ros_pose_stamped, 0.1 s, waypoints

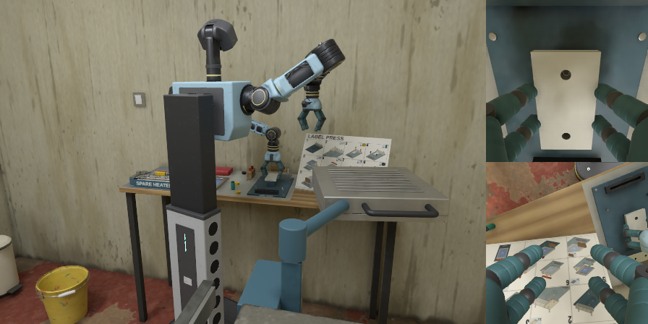R 394 -286 1191, 0 0 -100, 0 100 0, 45, tips 19 -31 131, 19 30 131, -19 30 131, -19 -30 131. L 423 -62 918, -2 1 -100, 33 -94 -1, 51, tips 19 32 130, 19 -35 131, -19 -34 131, -19 33 131. Base. Camera -1045 -942 1426, 78 57 -25, 58 -81 -2
right_pose: {position: {x: 0.3935, y: -0.2862, z: 1.1913}, orientation: {x: 0.000, y: 1.000, z: 0.001, w: 0.002}}
right_gripper: {position: 0.0448}
right_thumb: {thumb_x: 0.0186, thumb_y: -0.0306, thumb_z: 0.1311}
right_index: {index_x: 0.0186, index_y: 0.0304, index_z: 0.1311}
right_middle: {middle_x: -0.0186, middle_y: 0.0304, middle_z: 0.1311}
right_ring: {ring_x: -0.0186, ring_y: -0.0304, ring_z: 0.1311}
left_pose: {position: {x: 0.4227, y: -0.0624, z: 0.9180}, orientation: {x: -0.986, y: -0.169, z: 0.008, w: 0.006}}
left_gripper: {position: 0.0507}
left_thumb: {thumb_x: 0.0187, thumb_y: 0.0323, thumb_z: 0.1301}
left_index: {index_x: 0.0186, index_y: -0.0346, index_z: 0.1311}
left_middle: {middle_x: -0.0186, middle_y: -0.0342, middle_z: 0.1311}
left_ring: {ring_x: -0.0186, ring_y: 0.0328, ring_z: 0.1310}
base: {forward: 0.0000, left: 0.0000, turn_left: 0.000}

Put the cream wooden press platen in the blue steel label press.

right_pose: {position: {x: 0.3936, y: -0.2862, z: 1.1913}, orientation: {x: 0.000, y: 1.000, z: 0.001, w: 0.000}}
right_gripper: {position: 0.0451}
right_thumb: {thumb_x: 0.0186, thumb_y: -0.0300, thumb_z: 0.1312}
right_index: {index_x: 0.0186, index_y: 0.0309, index_z: 0.1313}
right_middle: {middle_x: -0.0186, middle_y: 0.0309, middle_z: 0.1313}
right_ring: {ring_x: -0.0186, ring_y: -0.0309, ring_z: 0.1313}
left_pose: {position: {x: 0.4227, y: -0.0626, z: 0.9124}, orientation: {x: -0.986, y: -0.169, z: 0.008, w: 0.006}}
left_gripper: {position: 0.0353}
left_thumb: {thumb_x: 0.0187, thumb_y: 0.0078, thumb_z: 0.1231}
left_index: {index_x: 0.0186, index_y: 0.0049, index_z: 0.1146}
left_middle: {middle_x: -0.0186, middle_y: 0.0048, middle_z: 0.1146}
left_ring: {ring_x: -0.0186, ring_y: -0.0037, ring_z: 0.1160}
base: {forward: 0.0008, left: -0.0002, turn_left: -0.001}
